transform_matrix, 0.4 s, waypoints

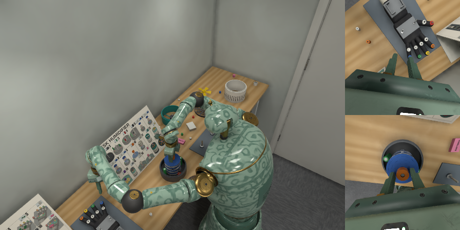R 381 132 141, 1 0 -100, 37 -93 1, 40. L 519 502 165, -23 26 -94, 74 67 1, 28. Base. Camera -170 737 1251, 47 -54 -69, -79 -61 -6
right matrix: 0.928 0.372 0.014 0.381 0.373 -0.928 -0.005 0.132 0.011 0.010 -1.000 0.141; gripper: 0.040
left matrix: -0.635 0.739 -0.225 0.519 0.694 0.673 0.256 0.502 0.341 0.006 -0.940 0.165; gripper: 0.028
base: 0.000 0.000 0.000

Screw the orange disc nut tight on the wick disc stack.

right matrix: 0.280 0.960 0.016 0.381 0.960 -0.280 0.005 0.132 0.009 0.014 -1.000 0.141
left matrix: -0.635 0.739 -0.225 0.519 0.693 0.674 0.256 0.502 0.341 0.006 -0.940 0.165
